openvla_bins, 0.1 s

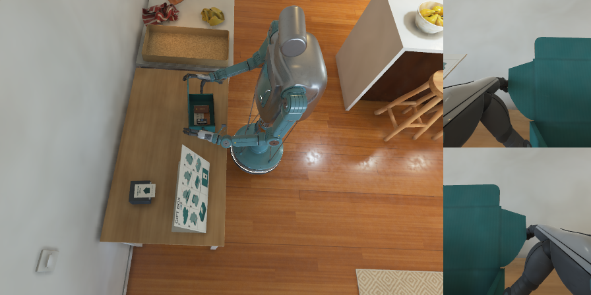R -193 -394 1736, -63 77 9, -70 -53 -48, 96, tips 11 -31 112, 21 123 113, 4 124 113. L -174 -116 1613, -72 -38 58, 66 -9 75, 96, tips 11 31 111, 21 -124 112, 4 -124 113. Base. Camera 1544, 6 -40 -91

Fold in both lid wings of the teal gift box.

128 127 127 130 127 130 254 128 134 130 128 124 130 128 126 128 129 129 128 125 126 127 255 129 122 131 128 132 129 128 130 128 128 128 128
